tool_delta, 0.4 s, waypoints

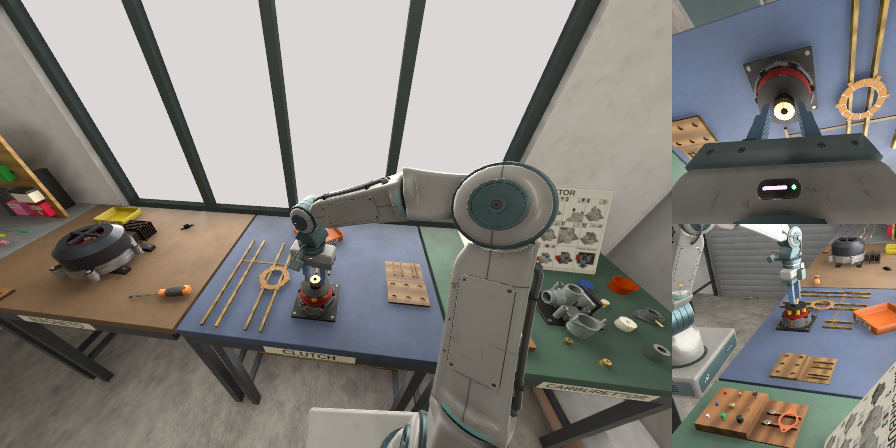R -59 511 424, 0 100 0, -96 0 26, 37. Base. Camera 617, 0 60 80, 100 0 0

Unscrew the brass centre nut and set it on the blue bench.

R501500500501500602500 B500500500
